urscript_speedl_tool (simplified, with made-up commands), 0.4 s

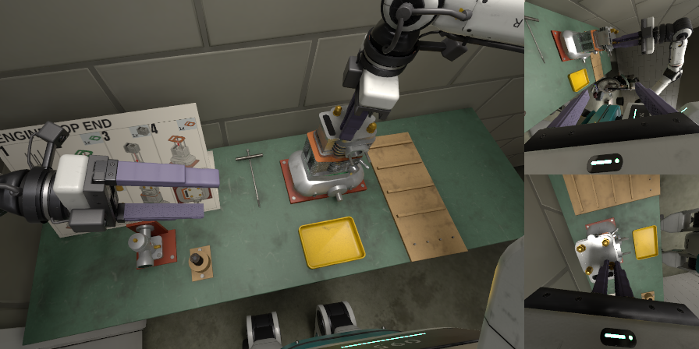R 176 436 315, 0 100 0, -18 0 -98, 13. L -85 373 146, 93 34 13, 34 -94 6, 110. Base. Camera 708, 1 90 44, 100 -1 0

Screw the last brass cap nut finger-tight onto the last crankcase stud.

right: speedl(in_tool([-0.002, 0.003, 0.001, 0.00, -0.02, 0.16]), a=5)
right: rq_move(255)
left: speedl(in_tool([0.000, 0.000, 0.000, 0.00, 0.00, 0.00]), a=5)
left: rq_move(35)
set_base([0.000, 0.000, 0.000])
